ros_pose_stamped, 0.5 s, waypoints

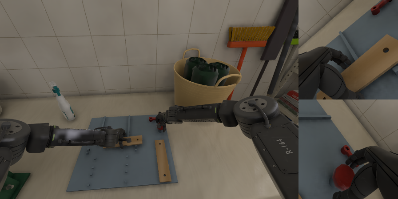R 631 -112 58, 0 0 -100, 95 31 0, 60, tips 13 3 104, 20 76 105, 5 75 105, -8 34 56, -18 33 50. L 566 107 29, 0 -10 -100, -100 0 0, 63, tips 13 -1 104, 20 -77 105, 5 -77 105, -9 -34 56, -18 -33 50. Base. Camera 140 -6 662, 77 -6 -63, -7 -100 0
right_pose: {position: {x: 0.6310, y: -0.1116, z: 0.0582}, orientation: {x: 0.586, y: 0.810, z: 0.001, w: 0.000}}
right_gripper: {position: 0.0598}
right_thumb: {thumb_x: 0.0126, thumb_y: 0.0030, thumb_z: 0.1040}
right_index: {index_x: 0.0201, index_y: 0.0757, index_z: 0.1051}
right_middle: {middle_x: 0.0053, middle_y: 0.0751, middle_z: 0.1047}
right_ring: {ring_x: -0.0084, ring_y: 0.0335, ring_z: 0.0555}
right_little: {little_x: -0.0180, little_y: 0.0327, little_z: 0.0500}
left_pose: {position: {x: 0.5663, y: 0.1070, z: 0.0291}, orientation: {x: 0.707, y: -0.706, z: 0.034, w: 0.035}}
left_gripper: {position: 0.0629}
left_thumb: {thumb_x: 0.0130, thumb_y: -0.0015, thumb_z: 0.1040}
left_index: {index_x: 0.0204, index_y: -0.0772, index_z: 0.1052}
left_middle: {middle_x: 0.0053, middle_y: -0.0768, middle_z: 0.1052}
left_ring: {ring_x: -0.0086, ring_y: -0.0335, ring_z: 0.0556}
left_little: {little_x: -0.0177, little_y: -0.0331, little_z: 0.0496}
base: {forward: 0.0000, left: 0.0000, turn_left: 0.000}

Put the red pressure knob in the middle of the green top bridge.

right_pose: {position: {x: 0.6311, y: -0.1116, z: 0.0584}, orientation: {x: 0.586, y: 0.810, z: 0.001, w: 0.000}}
right_gripper: {position: 0.0314}
right_thumb: {thumb_x: 0.0125, thumb_y: 0.0168, thumb_z: 0.1042}
right_index: {index_x: 0.0201, index_y: 0.0650, index_z: 0.1051}
right_middle: {middle_x: 0.0052, middle_y: 0.0664, middle_z: 0.1049}
right_ring: {ring_x: -0.0085, ring_y: 0.0334, ring_z: 0.0549}
right_little: {little_x: -0.0180, little_y: 0.0327, little_z: 0.0490}
left_pose: {position: {x: 0.5664, y: 0.1069, z: 0.0293}, orientation: {x: 0.707, y: -0.706, z: 0.033, w: 0.035}}
left_gripper: {position: 0.0342}
left_thumb: {thumb_x: 0.0129, thumb_y: -0.0173, thumb_z: 0.1041}
left_index: {index_x: 0.0197, index_y: -0.0666, index_z: 0.1052}
left_middle: {middle_x: 0.0053, middle_y: -0.0682, middle_z: 0.1053}
left_ring: {ring_x: -0.0087, ring_y: -0.0339, ring_z: 0.0554}
left_little: {little_x: -0.0174, little_y: -0.0332, little_z: 0.0496}
base: {forward: 0.0000, left: 0.0001, turn_left: 0.000}
